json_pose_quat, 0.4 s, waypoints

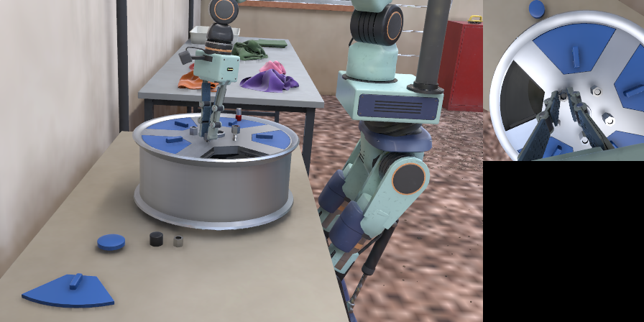R 454 232 210, 8 7 -99, 69 -72 0, 18. Base. Camera 380 1481 567, -1 -94 -33, -100 -1 5
{"arm": {"position": [0.454, 0.232, 0.210], "rotation": [0.018, -0.926, -0.373, -0.051], "gripper": 0.018}, "base": [0.000, 0.000, 0.000]}

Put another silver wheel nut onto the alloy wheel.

{"arm": {"rotation": [-0.007, -0.994, 0.099, -0.053], "gripper": 0.000}}
